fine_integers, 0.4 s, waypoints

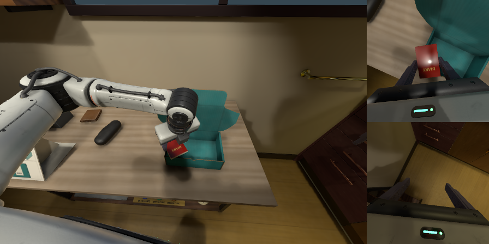R 476 -574 181, 24 -30 -92, -89 -45 -8, 121. L 424 114 133, 23 20 -95, 64 -77 0, 72. Base. Head 12 45. Camera 149 17 544, 69 15 -71, 21 -98 0
47638,-57444,18074,25048,-15675,5549,12052,42377,11429,13253,-28194,-10265,-4441,7159,0,0,0,2094,7844

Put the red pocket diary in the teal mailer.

47043,-67703,19606,22752,-18567,3976,12052,46321,219,13380,-30051,-5560,-4724,6860,-4,3,0,2082,7842
